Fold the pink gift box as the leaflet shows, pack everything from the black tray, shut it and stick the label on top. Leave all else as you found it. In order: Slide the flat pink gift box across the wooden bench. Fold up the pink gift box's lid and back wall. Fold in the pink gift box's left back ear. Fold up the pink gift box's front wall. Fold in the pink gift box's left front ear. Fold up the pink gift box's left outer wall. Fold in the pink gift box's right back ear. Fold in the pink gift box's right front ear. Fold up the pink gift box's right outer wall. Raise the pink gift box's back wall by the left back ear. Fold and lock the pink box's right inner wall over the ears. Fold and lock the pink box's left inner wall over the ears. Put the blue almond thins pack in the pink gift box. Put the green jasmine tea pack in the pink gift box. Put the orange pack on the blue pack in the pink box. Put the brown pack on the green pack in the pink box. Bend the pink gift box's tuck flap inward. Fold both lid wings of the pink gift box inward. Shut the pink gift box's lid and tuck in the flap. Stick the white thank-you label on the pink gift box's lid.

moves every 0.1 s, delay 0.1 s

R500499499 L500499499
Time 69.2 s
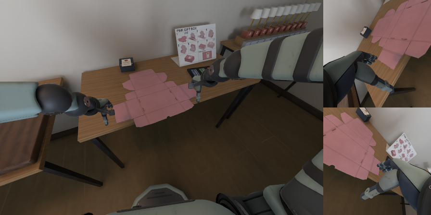C549 R538592350500600500489500599081t513490603i518589604m503590605r489590602e558507266 L437605327500600499512499401081t513510603i518411604m503411605r489410602e408518255

B503497503
B510490511
B521480522
B531471533
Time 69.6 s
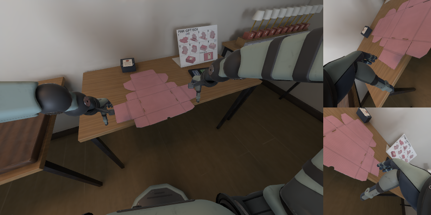C549 R538592351500600500489500599081t513490603i518589604m503590605r489590602e558507267 L437605328500600500512500401081t513510603i518411604m503411605r489410602e408519257

B539464541
R503502502 B544459546
B546457547
B545458547
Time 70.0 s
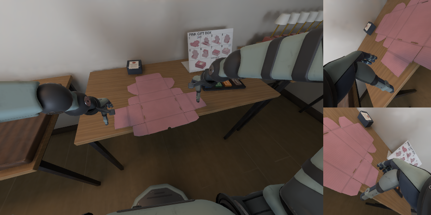C549 R538593350500600500489500599081t513490603i518589604m503590605r489590602e556507263 L437605327500600499512499401081t513510603i518411604m503411605r489410602e406518255

B541462543
B535468537
B526476527
B515486516
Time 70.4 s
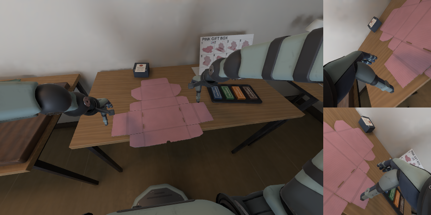C549 R537593350500600500489500599081t513490603i518589604m503590605r489590602e556507263 L437605327499600499513499401081t513510603i518411604m503411605r489410602e406518254

L498499496
hold
hold
hold
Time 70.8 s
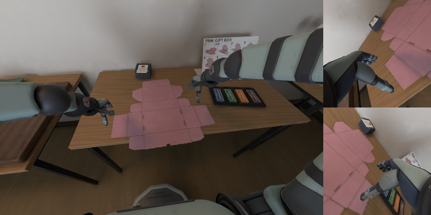C549 R538592350500600500489500599081t513490603i518589604m503590605r489590602e558507266 L437605327500600499513499401081t513510603i518411604m503411605r489410602e408518255

hold
hold
hold
hold
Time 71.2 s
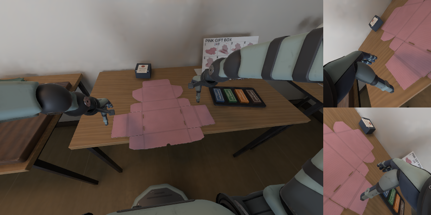C549 R538593350500600500489500599081t513490603i518589604m503590605r489590602e558507266 L437605327500600499512499401081t513510603i518411604m503411605r489410602e407518255

hold
hold
hold
Lt509494502i500496498m500498500
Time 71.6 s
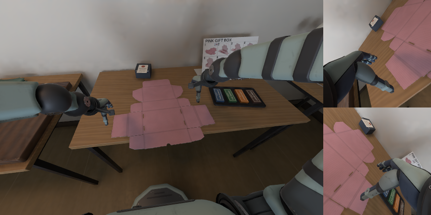C549 R538592350500600500489500599081t513490603i518589604m503590605r489590602e558507267 L437605327500600499512499401081t513510603i518411604m503411605r489410602e408518255

Lt536473499i501487494m500491498r500496499
Lt549447486i503476485m500482495r499490496
Lt537429469i504474482m500472488r497477488
Lt500428460i504481483m500475486r496475483
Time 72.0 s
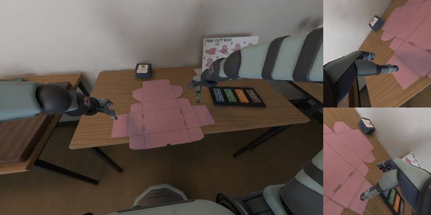C549 R538592350500600500489500599081t513490603i518589604m503590605r489590602e558507266 L437605327500600499513499401066t558474598i520394595m503396602r489402600e408518255

Lt485453473m500483489
Li501495494m500490492r498491491
Lt492493495m500495495
Lt494496498r500498498
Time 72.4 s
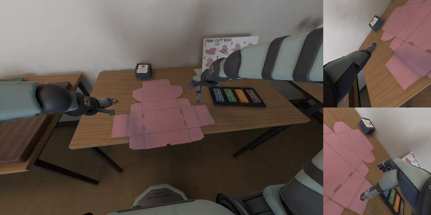C549 R538592350500600500489500599081t513490603i518589604m503590605r489590602e558507266 L437605327500600499513499401026t551416564i522382585m503372587r485380583e408518255

Rt509506502i500504498m500502500 Lt496498499
Rt536527499i501513494m500509498r500505498
Rt550553486i503524485m500518495r499512496
Rt537571469i504526482m500528488r497523488
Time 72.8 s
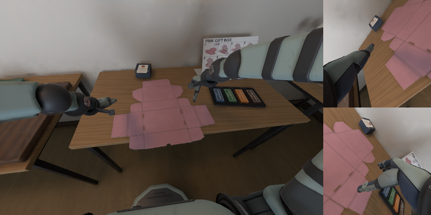C549 R538592350500600500489500599079t537505605i518596601m503596604r489593601e558507266 L437605327500600499512499401023t546413563i522382585m503371586r485379582e408518255

Rt500572461i504519483m500525486r496524484
Rt485547473m500517489r497516487
Ri501505494m501510492r499508492
Rt490507497m501505495r499504495
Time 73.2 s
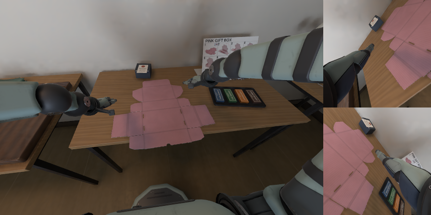C549 R538592350500600500489500599027t555582565i522618585m503626589r486619585e558507266 L437605327500600499512499401024t546413563i522382585m503371586r485378582e408518255

Rt494504498
Rt496502499m500502497 L500501499500501500500
Rm500502497 L500505498499504500500
L499511498497508500500
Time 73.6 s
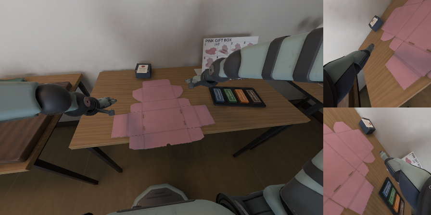C549 R538592350500600500489500599023t547587563i522618585m504627588r485621582e558507266 L437606327500600499511499401024t546413563i522382585m503371586r485378582e407519255

L497517497495512500500
L495523496495517500500
L494527496496520500500e476524506
L493530495497522499500e473528506
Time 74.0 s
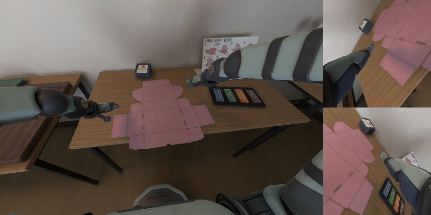C549 R538592350500600500489500599023t547587563i522618585m504627588r485622582e558507266 L436614326499600492491492401024t546413563i522382585m503371586r485378582e402523257

L492532494499523499500e474530504
L491532493501522499500e476530501
L491530492502521499500i500498497e478529499
L491527493503518499500e481526498
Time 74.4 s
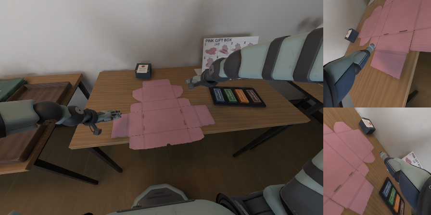C549 R538592350500600500489500599023t547587563i522618585m504627588r485622582e558507266 L433627323498600491460491409024t546413563i522382584m503371586r485379582e392535258

L492523494504515499500e485522498
L494517495503511500500e489518498
L497510496502507500500e494510499
L499504498
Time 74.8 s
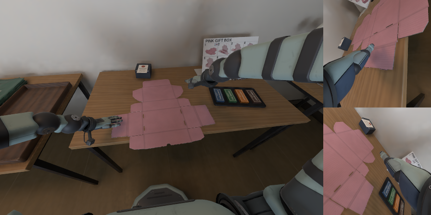C549 R538592350500600500489500599023t547587563i522618585m504627588r485622582e558507266 L430636322498600496442496419024t546413563i522382585m503371586r485379582e385545257

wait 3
Ri500502497
hold
L501498498
hold
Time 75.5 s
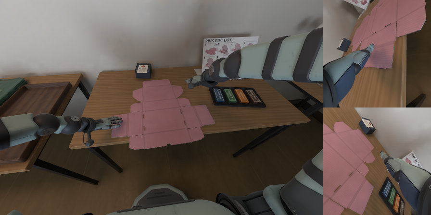C549 R538592350500600500489500599023t547587563i522618585m504627588r485622582e558507266 L429637322498600497441496419024t546413563i522382585m503371586r485379582e384546257

hold
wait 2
R501501499500499500500
R502503500499497499500e508503506
R504506500498494499500e516506510
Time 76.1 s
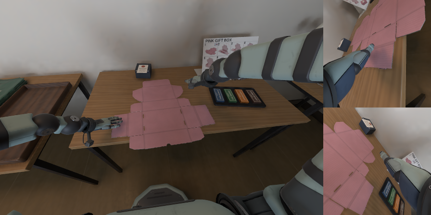C549 R538593350500600500488500599023t547587563i522618585m504627588r485622582e558507267 L430637321498600497441496419024t546413563i522382584m503371586r485379582e384545256

R506509501497491499500e522509513
R509513502497488499500e528513516
R511516503497485498500e534517518
R514518503497483499500e539522519
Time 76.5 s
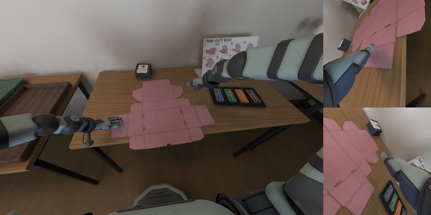C549 R540597351503600496473505596023t547587563i522618585m504627588r485622582e567510271 L430637321498600497441496419024t546413563i522382584m503371586r485379582e384545256

R518520502497483499500e542527518
R522523502498483500500e544532516
R525525501499482500500e544537513
R528528499499482500500e543541509
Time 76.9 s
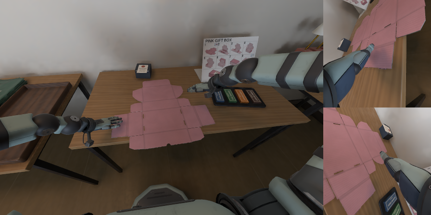C549 R548607352505600493450509586023t547587563i522618584m504627588r485622582e584521278 L429637321498600497441496419024t546413563i522381584m503371586r485379582e384545256

R531529497500484501500e541543505
R532530495501485502500e538544500
R533530493502486502500e534543496
R532530491502488501500e529541493
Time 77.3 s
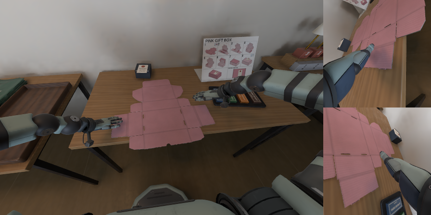C549 R560619351505600494431508572023t547587563i522618584m504627588r485622582e602538280 L429636321498600497441496419024t546413563i522381584m503371586r485379582e384545256

R530527490502490501500e523535491
R527525489502492501500e518530490 L500500499
R522521489501493501500e515526490
R518516490501495501500e510521493 Li500499499
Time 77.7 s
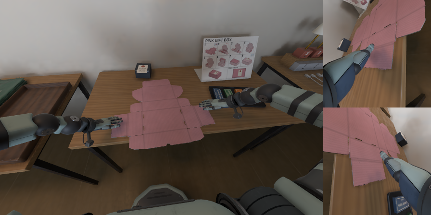C549 R572631347503600497422505562024t547587563i522619584m504627588r485622582e613554275 L429636321498600497441496419024t546413563i522381584m503371586r485379582e384545256

R512511493501497500500e507514494
R506505496e503505497
Li500499499
Li500499499
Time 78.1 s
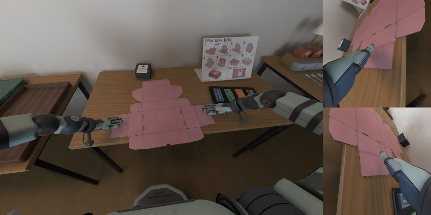C549 R576635345503600498419504559024t547587563i522619584m504628588r485622582e616560272 L429636321498600497441496419025t546413563i522380583m503371586r485379582e384545256

hold
Li500499499
Rm500502497
Rm500501498
R500499498i500501499m500502497
Rm500502497 L500499499501500500500
R500499498
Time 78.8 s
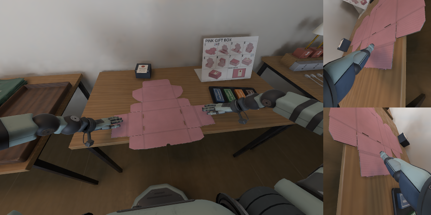C549 R576635344503600498419504559024t547587563i522619583m504627588r485622582e616560272 L429637321498600497441496419025t546413563i522379581m503371586r485379582e384545257

Ri500501499
Ri500501499 L499500499
hold
R500506498i500501499 L500506498
R500514498 L500514498
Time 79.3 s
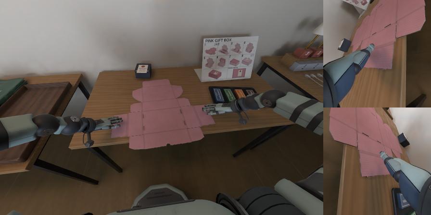C549 R576635344503600498419504559024t547587563i522620582m504627588r485622582e616560272 L429637321498600497441497419025t546413563i522379581m503371586r485379582e384546256

R500520497 L500519497
R500520498 L500519498
R500517498 L500517498
R500513499 L500515498m501501502
